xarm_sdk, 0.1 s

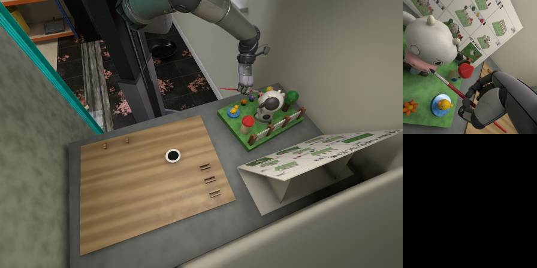R 477 -222 159, -11 9 -99, 25 -96 -11, 0, tips 15 30 90, 16 44 92, 5 38 54, -8 36 48. Base. Camera 411 -794 702, -9 53 -84, 98 19 1
arm.set_servo_cartesian([476.8, -222.2, 158.9, -173.5, 4.7, 15.3])
arm.set_gripper_position(0)
arm.move_thumb(15.2, 29.9, 90.1)
arm.move_index(16.3, 43.8, 91.6)
arm.move_middle(5.4, 37.7, 54.2)
arm.move_ring(-8.2, 35.9, 47.8)
base.move(0.0, 0.0, 0.0)

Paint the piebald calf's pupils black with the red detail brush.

arm.set_servo_cartesian([478.3, -225.3, 158.0, -173.5, 4.7, 15.2])
arm.move_thumb(15.9, 33.8, 88.3)
arm.move_index(16.7, 39.7, 89.1)
arm.move_middle(5.5, 37.7, 54.1)
arm.move_ring(-8.2, 35.9, 47.7)
base.move(0.2, 0.1, 0.0)
